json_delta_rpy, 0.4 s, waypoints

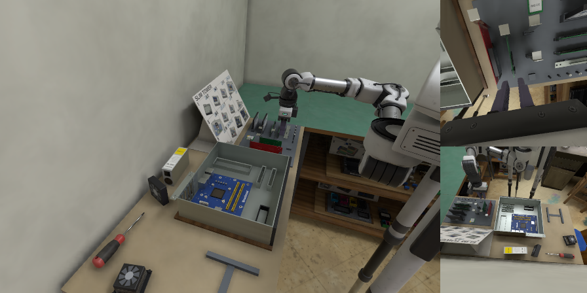R 621 -145 118, 1 1 -100, 42 -91 0, 19. Base. Camera 228 666 623, 56 -61 -56, -73 -68 0

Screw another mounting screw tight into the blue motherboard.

{"arm": {"position": {"x": 15.9, "y": -160.0, "z": -8.5}, "rotation": {"roll": -0.3, "pitch": 0.2, "yaw": -2.0}}}
